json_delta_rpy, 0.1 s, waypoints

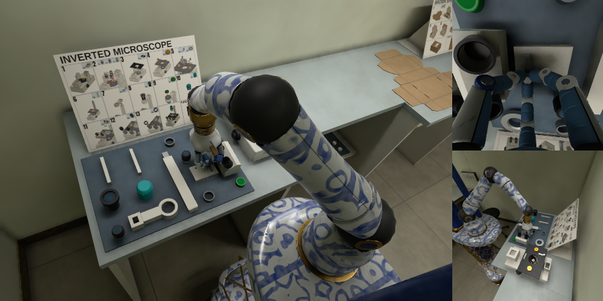R 454 146 40, -8 -11 -99, 50 86 -13, 7, tips 0 -11 146, 10 5 146, -11 6 146. Base. Camera 11 409 754, 50 -37 -78, -44 -89 14

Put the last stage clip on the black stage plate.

{"arm": {"position": {"x": 0.0, "y": 0.0, "z": 40.0}, "rotation": {"roll": 0.1, "pitch": 0.8, "yaw": 0.0}, "grip": 0.00, "thumb": {"thumb_x": 0.0, "thumb_y": 12.6, "thumb_z": -6.8}, "index": {"index_x": -18.0, "index_y": -10.2, "index_z": -12.0}, "middle": {"middle_x": 18.8, "middle_y": -10.0, "middle_z": -11.7}}}
